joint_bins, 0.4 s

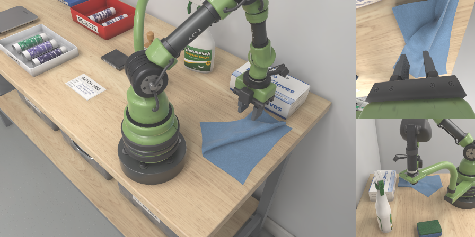R joints -21 47 116 -5 20 -27, 270 103 971, 0 0 -100, 68 -73 0, 34. Camera 52 -552 1590, 2 71 -70, 100 -3 0

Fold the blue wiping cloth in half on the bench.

103 129 189 142 57 179 92
